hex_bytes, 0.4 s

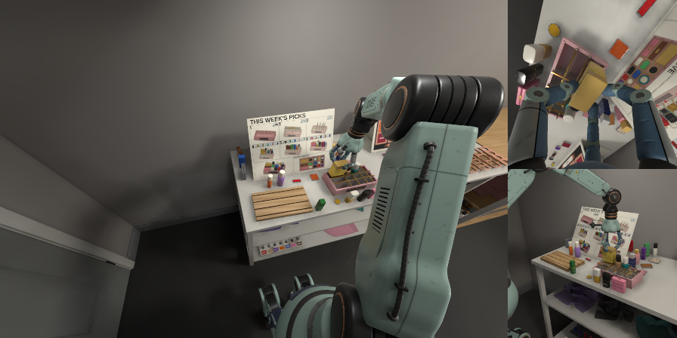R 389 563 511, 0 100 -4, -22 4 97, 35, tips 0 -31 147, 19 13 144, -19 13 145. Base. Camera 693, 0 77 64, 100 0 0

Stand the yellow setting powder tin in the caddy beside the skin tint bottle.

7FD817A3D800800800DC7800800800800800800800800800800800800
